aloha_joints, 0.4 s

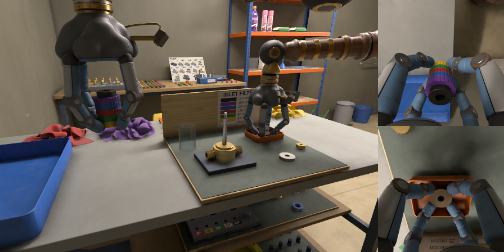R joints 44 68 -94 92 68 -87 19, 706 -209 39, -1 0 -100, 86 51 0, 41, tips 0 -30 178, 30 -1 178, 0 30 178, -30 -1 178. L joints -41 80 87 112 -81 -97 -41, 622 357 211, 0 0 -100, -87 -49 0, 41, tips 0 30 179, 31 0 179, 0 -30 179, -30 0 179. Torso joints 402. Camera 202 439 331, 80 -50 -33, -53 -85 -2
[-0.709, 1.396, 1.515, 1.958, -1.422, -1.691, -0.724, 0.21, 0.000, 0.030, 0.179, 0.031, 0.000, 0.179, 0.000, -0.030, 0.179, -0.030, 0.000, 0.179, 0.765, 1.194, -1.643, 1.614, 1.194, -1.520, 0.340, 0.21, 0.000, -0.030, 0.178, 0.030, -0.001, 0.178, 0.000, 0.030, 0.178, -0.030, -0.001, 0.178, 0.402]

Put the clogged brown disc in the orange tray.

[-0.709, 1.396, 1.514, 1.958, -1.422, -1.691, -0.724, 0.13, 0.000, 0.024, 0.176, 0.022, 0.000, 0.175, 0.001, -0.020, 0.174, -0.023, 0.000, 0.176, 0.771, 1.192, -1.645, 1.622, 1.184, -1.513, 0.344, 0.23, 0.000, -0.033, 0.178, 0.033, -0.001, 0.178, 0.000, 0.033, 0.178, -0.032, -0.001, 0.178, 0.402]
